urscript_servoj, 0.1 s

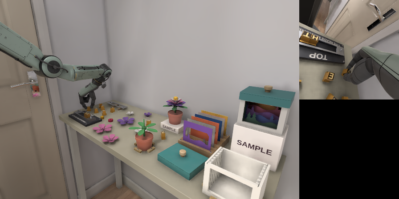R joints 14 43 43 33 -105 -137, 661 -35 33, 17 11 -98, -55 84 0, 6, tips 19 38 149, 21 73 151, 8 52 90, -13 49 80. Torso joints 681. Base. Camera -236 -774 419, 90 32 -30, 33 -94 -1
servoj([0.2407, 0.7516, 0.7448, 0.5838, -1.8408, -2.3987])
rq_move(242)
set_thumb([0.019, 0.038, 0.149])
set_index([0.021, 0.073, 0.151])
set_middle([0.008, 0.052, 0.090])
set_ring([-0.013, 0.049, 0.080])
set_torso([0.681])
set_base([0.000, 0.000, 0.0000])

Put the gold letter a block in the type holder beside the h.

servoj([0.2407, 0.7543, 0.7389, 0.5827, -1.8385, -2.4000])
rq_move(255)
set_thumb([0.020, 0.044, 0.147])
set_index([0.022, 0.067, 0.149])
set_middle([0.008, 0.052, 0.089])
set_ring([-0.013, 0.049, 0.079])
